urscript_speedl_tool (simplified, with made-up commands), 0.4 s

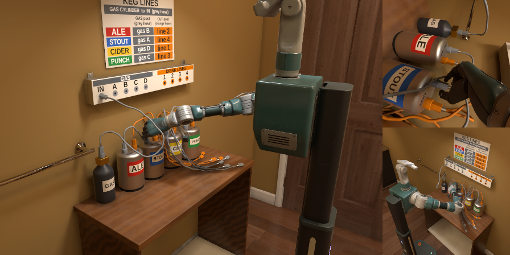R -202 507 1368, -50 56 66, -79 1 -61, 14, tips 15 26 124, 15 67 125, 6 44 71, -10 40 66, -22 39 59. Base. Camera 727, 0 32 95, 100 -1 0

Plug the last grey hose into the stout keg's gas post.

speedl(in_tool([0.029, -0.020, -0.109, 0.13, 0.02, 0.07]), a=5)
rq_move(218)
set_thumb([0.000, 0.000, 0.000])
set_index([-0.002, 0.000, 0.002])
set_middle([0.000, 0.000, 0.005])
set_ring([0.000, 0.000, 0.000])
set_little([0.000, 0.000, 0.000])
set_base([0.000, 0.000, 0.002])
